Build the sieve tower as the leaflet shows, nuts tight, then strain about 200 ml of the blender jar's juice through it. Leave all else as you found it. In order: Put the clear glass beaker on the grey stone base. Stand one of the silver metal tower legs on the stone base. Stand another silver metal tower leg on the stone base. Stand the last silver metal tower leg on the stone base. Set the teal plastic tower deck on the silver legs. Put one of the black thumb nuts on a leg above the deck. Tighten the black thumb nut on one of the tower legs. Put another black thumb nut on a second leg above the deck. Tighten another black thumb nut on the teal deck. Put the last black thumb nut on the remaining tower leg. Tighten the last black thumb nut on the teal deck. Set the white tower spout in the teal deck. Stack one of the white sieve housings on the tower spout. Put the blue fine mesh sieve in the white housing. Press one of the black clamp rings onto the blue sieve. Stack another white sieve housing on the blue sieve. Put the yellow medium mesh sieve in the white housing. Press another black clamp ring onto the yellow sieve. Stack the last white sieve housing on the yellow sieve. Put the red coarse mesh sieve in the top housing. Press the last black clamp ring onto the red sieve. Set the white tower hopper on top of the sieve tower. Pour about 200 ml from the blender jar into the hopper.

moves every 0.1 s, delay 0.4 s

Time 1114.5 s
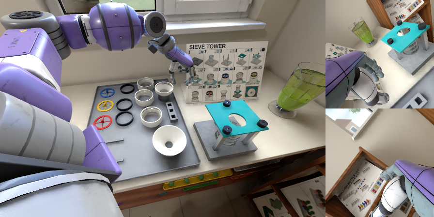C546 R583602196561500579579500439096t515488623i521606624m504606625r487607622e490567129 L517578364500600500400500500036t515479624i524427625m506428625r490460566e429527332 E550546

L484530526
L494544510
L499542502500499500500e505505503
L500530500e505501503
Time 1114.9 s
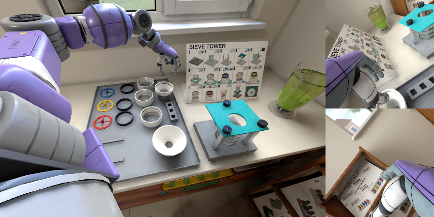C546 R583602196561500579579500439096t515488623i521606624m504606625r487607622e490567129 L505580384500600499401500483036t515479624i524427625m506428625r490460566e428528332 E550546

L500515499501500500500
hold
hold
hold
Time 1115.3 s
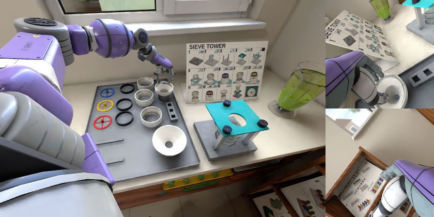C546 R583602196561500579579500439096t515488623i521606624m504606625r487607622e490567129 L502596388500600499402500479036t515479624i524427625m506428625r490460566e430530333 E550546

hold
Lt499508501i500489500m500495500r500500502
Lt499527500i499470497m500479499r499497518
Lt500545492i498458491m499460493r497471544
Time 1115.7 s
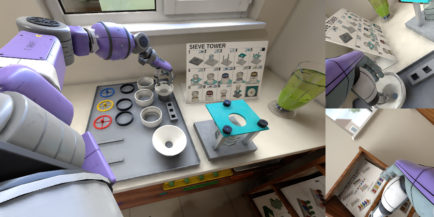C546 R583602196561500579579500439096t515488623i521606624m504606625r487607622e490567129 L502598388500600500402500479036t515479624i524427625m506428625r490460566e431530333 E550546

Lt499546483i497457483m498454486r496434543
Lt500532482m498463484r498420519
Li499485490r501443497
Lt501506493
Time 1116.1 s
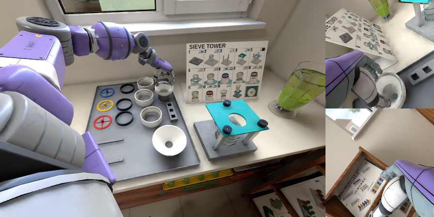C546 R583602196561500579579500439096t515488623i521606624m504606625r487607622e490567129 L502598388500600500402500479070t514496626i524407624m506414625r490459578e431530333 E550546

Lr501487494
Lt501496503i500504503m500504503r500498501
Lt500491508i500510508m500510508r500507507
Lt500489509i500512510m500513510r500512509
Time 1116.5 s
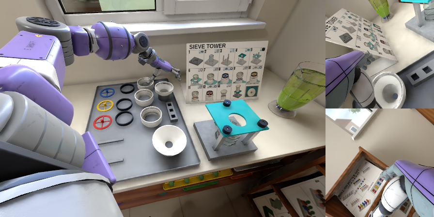C546 R583602196561500579579500439096t515488623i521606624m504606625r487607622e490567129 L502598388500600500402500479096t514536607i521371608m504370609r487379609e431530333 E550546

Lt500490507i500511508m500511508r500505504
Lt500493505i500505504m500505504r500504503
Lt500497503m500501500
Lt500493503i499509503m500505501
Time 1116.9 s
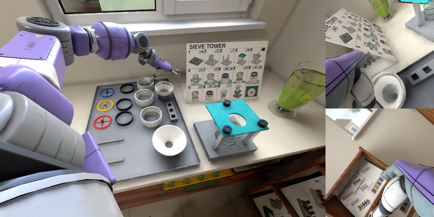C546 R583602196561500579579500439096t515488623i521606624m504606625r487607622e490567129 L502598388500600500402500479096t515530612i521377612m504376614r488378612e431530333 E550546

Lt500504497i500502501m500501501
Lt500502499
Lt500495502i500501500m499500500
L501502500t500480506i499510503m500506500
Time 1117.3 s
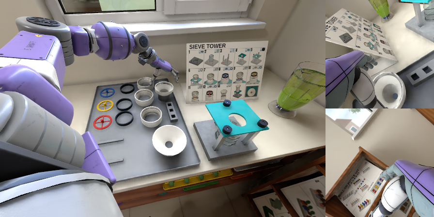C546 R583602196561500579579500439096t515488623i521606624m504606625r487607622e490567129 L502598388500600500402500479096t515521618i521384618m504384619r488383616e431530333 E550546

L502511500t500499500i500498500m499500500
L502519500t500507497m500497500
L501519501m500496500
L500514500i500498499
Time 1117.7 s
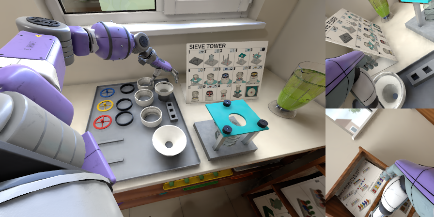C546 R583602196561500579579500439096t515488623i521606624m504606625r487607622e490567129 L502598388500600500402500479096t515518619i521389620m504386620r488384616e431530333 E550546

L500507500
L500502500
hold
hold
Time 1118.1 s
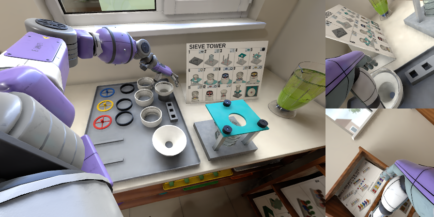C546 R583602196561500579579500439096t515488623i521606624m504606625r487607622e490567129 L503605388500600500402500479096t515520618i521385620m504385620r488384616e433531334 E550546

Lt500497502i500505503m500504502r499504502
Lt500496503i500507504m500506503r499506503
Li500507504r500505503
Lt500496502i500507503m500505503r500504503
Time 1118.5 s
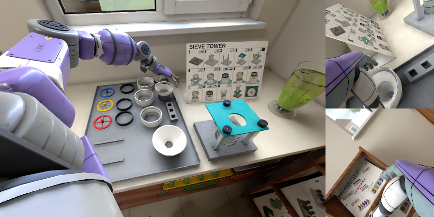C546 R583602196561500579579500439096t515488623i521606624m504606625r487607622e490567129 L503606388500600500402500479096t515521618i521385619m504385620r488384616e433532334 E550546

Lt500495502i500506502m500505502r500504502
Lt500495503i500505502m500505502r500505502
Li500502501m500505501r500506501
Lt500496501i500506500m500506500
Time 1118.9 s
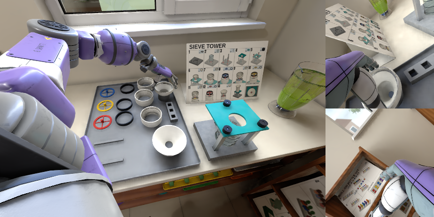C546 R583602196561500579579500439096t515488623i521606624m504606625r487607622e490567129 L503606388500600500402500479096t515518620i521392623m504390623r487389619e433532334 E550546

Lt500499500i500502500r500505500
Li500499500m500505500r500505500
Lt500498501i500502501m500501500r500507500
Lt500492502i500507501m500502500
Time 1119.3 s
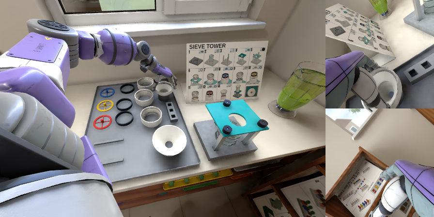C546 R583602196561500579579500439096t515488623i521606624m504606625r487607622e490567129 L503606388500600500402500479096t515513623i521397625m504396626r487395622e433532334 E550546

Lt500486504i500510502m500503501
Lt500484504m500504501
L500499500t500482504i500511501m500508500r500503500
L500493500
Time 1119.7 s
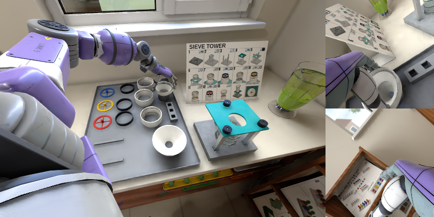C546 R583602196561500579579500439096t515488623i521606624m504606625r487607622e490567129 L503606388500600500402500479096t515513623i521399625m504399625r488403621e433532334 E550546

L500483500
L500464500r500503501
L502451498
L509451491
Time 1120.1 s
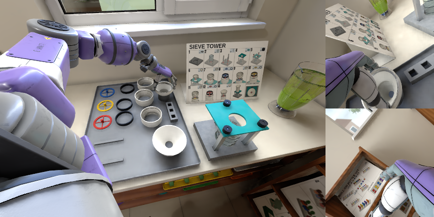C546 R583602196561500579579500439096t515488623i521606624m504606625r487607622e490567129 L503606388499600500402499479096t515511623i521401625m504400625r487404621e433532334 E550546

L517458482499500500500
L527469471t499483504r501501500
L534480463
Re500500500 L537483460e506491502
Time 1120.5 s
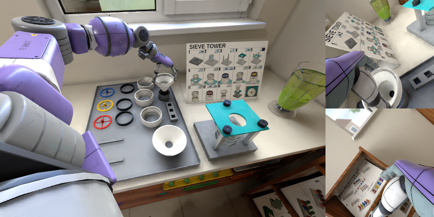C546 R583602196561500579579500439096t515488623i521606624m504606625r487607622e490567129 L503590388500600501402500479096t516512623i521401625m504400625r487404622e430530333 E550546

L537483460
L537483459
L536485460
L537483460
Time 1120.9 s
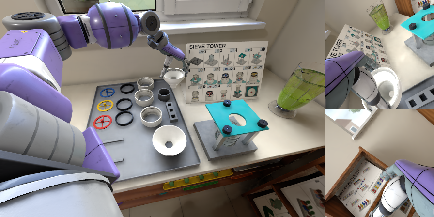C546 R583602196561500579579500439096t515488623i521606624m504606625r487607622e490567129 L515578374500600500402500479096t515512623i521402625m504400625r488404622e429527332 E550546

L536483461e525485507
L537483459e527480506
L537486460
L538491459
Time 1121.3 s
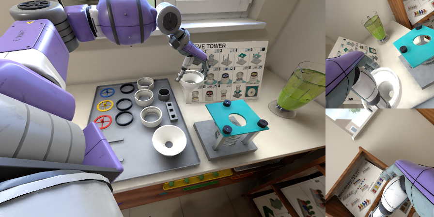C546 R583602196561500579579500439096t515488623i521606624m504606625r487607622e490567129 L531570357500600500402500479096t515512623i521402625m504400625r488404622e435523334 E550546

L538496458
L538499458e542485501
L536500460e541483498
L528507469
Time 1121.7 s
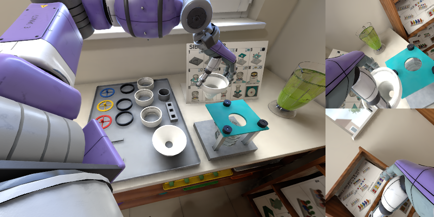C546 R583602196561500579579500439096t515488623i521606624m504606625r487607622e490567129 L547564340500600500402500479096t515512623i521402625m504400625r488404622e447516337 E550546

L518512481
L508509491499500499500
hold
hold
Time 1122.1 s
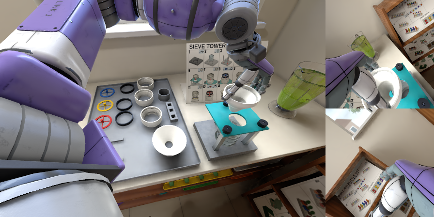C546 R583602196561500579579500439096t515488623i521606624m504606625r487607622e490567129 L563564322500600500402500479096t515512623i521402625m504400625r488404622e464509338 E550546

hold
L500509500501500501500
L501517500
L501521500501500502500
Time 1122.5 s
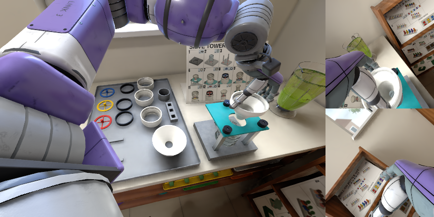C546 R583602196561500579579500439096t515488623i521606624m504606625r487607622e490567129 L566567319500600499402500479096t515512623i521402625m504400625r488404622e471509337 E550546

L501520500502500502500
L501516500
L500511500
L500511500e503502500
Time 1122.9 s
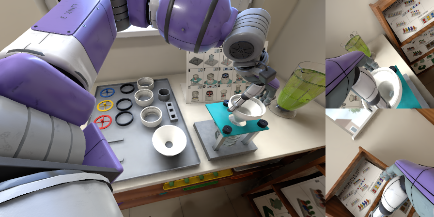C546 R583602196561500579579500439096t515488623i521606624m504606625r487607622e490567129 L566572319499600500402499479096t515512623i522402625m504400625r488404622e472510338 E550546

L500511500
L500507500
Li498509501m501507501r500501500
hold
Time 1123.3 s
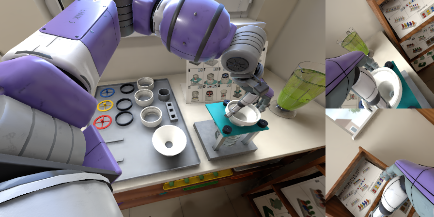C546 R583602196561500579579500439096t515488623i521606624m504606625r487607622e490567129 L566578319498600502402498479096t515512623i522402625m504400625r488404622e474513338 E550546

hold
Le498508502
Le498521504
Re499500500 Le496530505
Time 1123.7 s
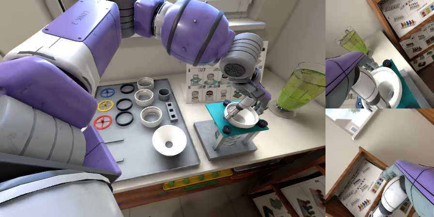C546 R583602196561500579579500439096t515488623i521606624m504606625r487607622e490567129 L566581319498600502402498479096t515512623i521401625m504400625r488404622e475514338 E550546

Le496532504
Le498532502
Le498533501
Le500534499
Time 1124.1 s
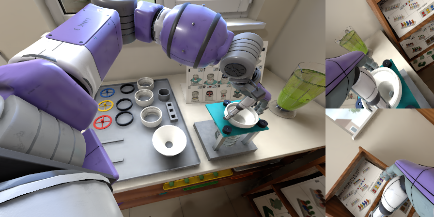C546 R583602196561500579579500439096t515488623i521606624m504606625r487607622e490567129 L566580319497600502402498479096t515512623i521401625m504400625r488404622e474518339 E550546

Le501533498
Le502533496
Le503531495
Le504533493
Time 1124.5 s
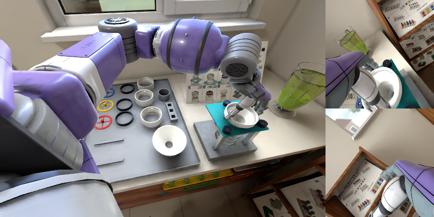C546 R583602196561500579579500439096t515488623i521606624m504606625r487607622e490567130 L566581319497600502402498479096t515512623i521401625m504400625r488404622e473531340 E550546

Le507536490
Le508535488
Le510534486
Le511534484
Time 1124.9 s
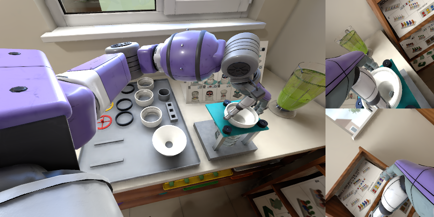C546 R583602196561500579579500439096t515488623i521606624m504606625r487607622e490567130 L566580319497600501402498479096t515512623i521401625m504400625r488404622e474545339 E550546

Le513534481
Le514531480
hold
hold
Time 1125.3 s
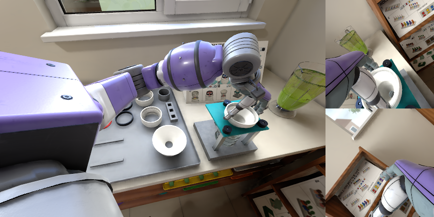C546 R583602196561500579579500439096t515488623i521606624m504606625r487607622e490567130 L566580319498600501402498479096t515512623i521401625m504400625r488404622e477559334 E550546

Le502503497
hold
hold
Lt500490503i500506501m500504500r500501500
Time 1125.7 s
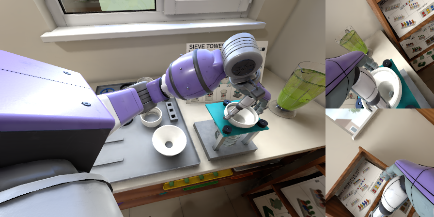C546 R583602196561500579579500439096t515488623i521606624m504606625r487607622e490567130 L566580319497600501402498479096t515512623i521401625m504400625r488404622e481571327 E550546

L500501500500500500500t500498500i500501500m500501500r500501500
Lt500501500i500499500m500499500r500499500
Lt500501500i500498500m500498500r500498500
Lt500501500i500498500m500498500r500497500
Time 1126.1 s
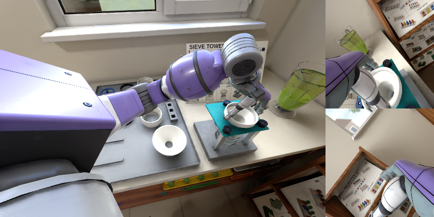C546 R583602196561500579579500439096t515488623i521606624m504606625r487607622e490567130 L566580319497600502402498479096t515512623i521401625m504400625r488404622e482571327 E550546

Lt500502499i500498500m500497500r500497500
Lt500506497i500492498m500493499r500490499
Lt499509495i500488495m500489496r500484495
Lt499506496m500491496
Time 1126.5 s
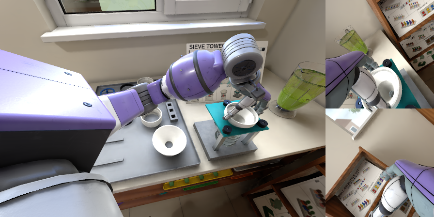C546 R583602196561500579579500439096t515488623i521606624m504606625r487607622e490567130 L566581319497600502402497479096t515514622i521399625m504398625r487402622e482571327 E550546

Lt501501499r500493497
hold
Lt500498501
Lt500500499
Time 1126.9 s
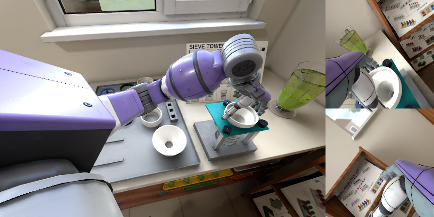C546 R583602196561500579579500439096t515488623i521606624m504606625r487607622e490567129 L566581319497600502402498479096t515523618i521388621m504388622r487387618e482572327 E550546

Lt500500499
L500496500t499500500
L500485500t499500500
L496476503
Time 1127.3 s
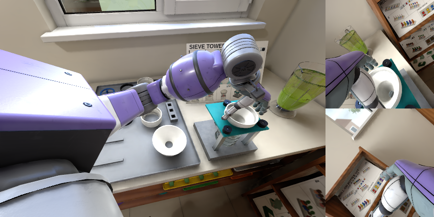C546 R583602196561500579579500439096t515488623i521606624m504606625r487607622e490567129 L566581319497600502402498479096t516520619i521386620m504386621r487385617e482572327 E550546

L485475511
L472480520
L461490527
L456499529
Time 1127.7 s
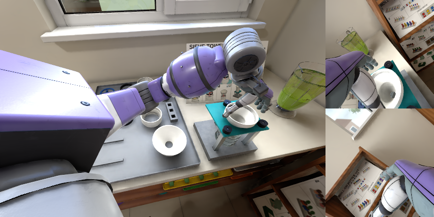C546 R583602196561500579579500439096t515488623i521606624m504606625r487607622e490567130 L566575319497600502402498479096t515520618i521386620m504386621r487385617e483569328 E550546

L453505528499500499500
L452510525
L452516522
L453521520
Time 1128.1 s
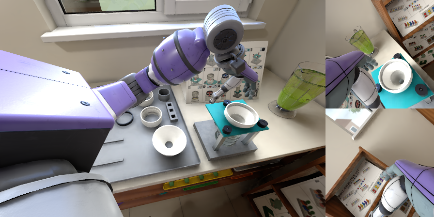C546 R583602196561500579579500439096t515488623i521606624m504606625r487607622e490567129 L553570328498600502402498479096t515520618i521386620m504386621r487385617e475566331 E550546

L453525517
L454527514500500500500e443494478
L455529511e452502473
L457530509499500500500e463512469
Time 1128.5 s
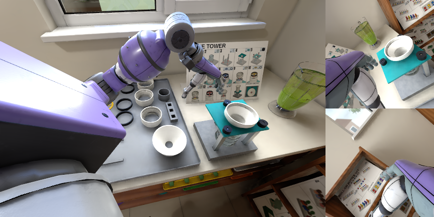C546 R583602196561500579579500439096t515488623i521606624m504606625r487607622e490567129 L533575338499600501402499479096t515520618i521386620m504386621r487385617e450566331 E550546

L456531508e471520464
L453532507
L453531505
L457530503
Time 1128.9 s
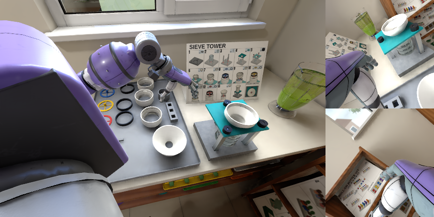C546 R583602196561500579579500439096t515488623i521606624m504606625r487607622e490567129 L514587344500600501402500480096t515520618i521386620m504386621r487385617e426564322 E550546

L470526501
L482522500
L493512500
L498504500
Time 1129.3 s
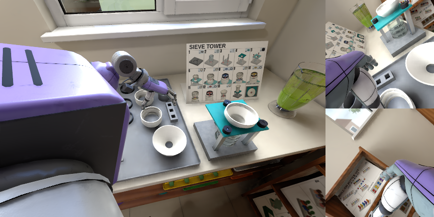C546 R583602196561500579579500439096t515488623i521606624m504606625r487607622e490567129 L494600347500600500402500479096t515520618i521386620m504386621r487385617e414573305 E550546

hold
hold
L500510500
L500519500500500499500
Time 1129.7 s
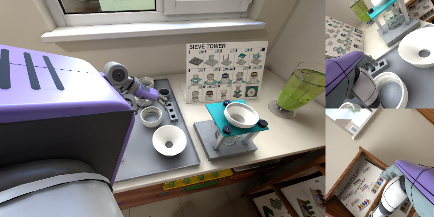C546 R583602196561500579579500439096t515488623i521606624m504606625r487607622e490567130 L487607347500600500402500479096t515520618i521386620m504386621r487385617e411577296 E550546

L500519499
L500513499
L500508500
hold
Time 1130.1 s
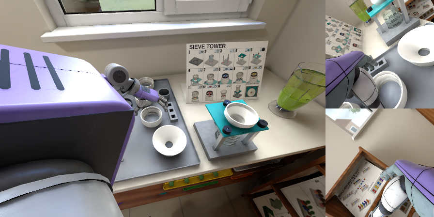C546 R583602196561500579579500439096t515488623i521606624m504606625r487607622e490567130 L487610347500600500402500479096t515520618i521386620m504386621r487385617e411577296 E550546

hold
hold
Lt500496502i500506503m500505503r500506503
hold
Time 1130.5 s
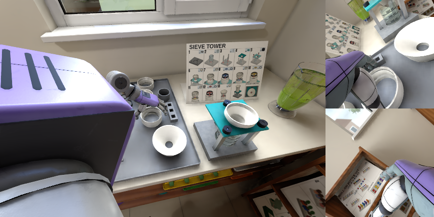C546 R583602196561500579579500439096t515488623i521606624m504606625r487607622e490567130 L487615347500600500402500479096t515520618i521386620m504386621r487385617e412579294 E550546

Lt500496503i500505503m500506503r500505503
Lt500497502i500504502m500506502r500504502
Lt500497502i500504502m500505501r500505501
Lt500495502i500504502m500505501r500505501
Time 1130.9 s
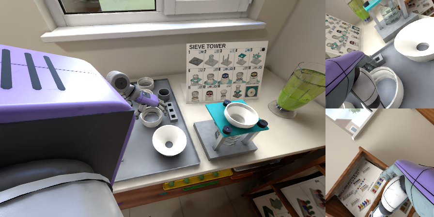C546 R583602196561500579579500439096t515488623i521606624m504606625r487607622e490567130 L487615347500600500402500479096t515518619i521389621m504388623r487388619e412579294 E550546

Lt500495502i500503501m500505500r500505500
Lt500495502i500503501m500505500r500506500
Lt500501500m500499500r500505500
Lt500495501i500505501m500501500r500504500
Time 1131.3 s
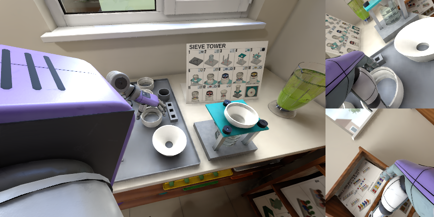C546 R583602196561500579579500439096t515488623i521606624m504606625r487607622e490567130 L487615347500600500402500479096t515515622i521394624m504395625r487394621e412579294 E550546

Lt500488503i500508502m500503500
Lt500482504i500510503m500506501
L500497500i499508502r500504501
L500494500t500481504i499513501m500509500
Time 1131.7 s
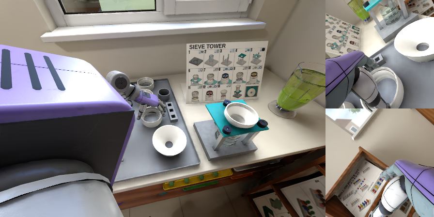C546 R583602196561500579579500439096t515488623i521606624m504606625r487607622e490567130 L487615347500600500402500479096t515513623i521397625m504397625r488401621e412579294 E550546

L508483500t500482504
L521469500i500511501m500508500r501503500
L533461499i500508501m500506500r501502500
L540461497
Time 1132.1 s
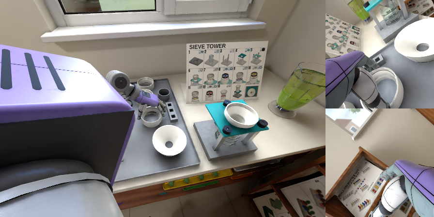C546 R583602196561500579579500439096t515488623i521606624m504606625r487607622e490567130 L487614347500600500402500479096t515510624i521399626m504398626r487402622e412579294 E550546

L543462495e522481541
L543463494e525478541
L542463493e527475538
L540463492t498481504m500508501e531478534
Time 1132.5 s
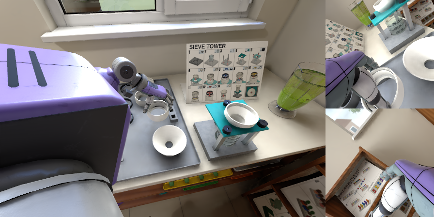C546 R583602196561500579579500439096t515488623i521606624m504606625r487607622e490567130 L498601347500600500402500479096t516512623i521401625m504399625r488402622e414575302 E550546

L540466490499500499500e538489528
L544467487e550497526
L546468484e558502521
L547470482
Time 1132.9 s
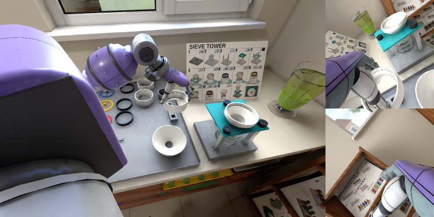C546 R583602196561500579579500439096t515488623i521606624m504606625r487607622e490567130 L516585344499600500402500479096t516511623i521400625m504399625r488402621e424565320 E550546

L548474479
L548479476
L548485473
L547492469
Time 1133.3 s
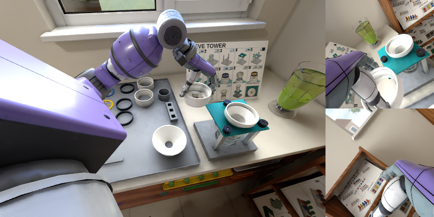C546 R583602196561500579579500439096t515488623i521606624m504606625r487607622e490567129 L534571338500600499402499479096t515511623i521400625m504399625r488402621e444562331 E550546

L541498471
L530503478
L518504487
L507503495
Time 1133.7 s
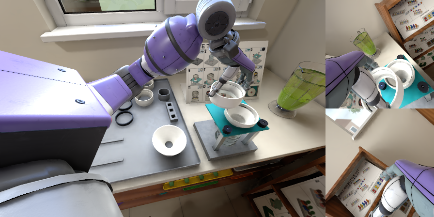C546 R583602196561500579579500439096t515488623i521606624m504606625r487607622e490567129 L554563327500600499402500479096t515511623i521400625m504399625r488402621e471562334 E550546

hold
L500500500
hold
L500500500500500502500
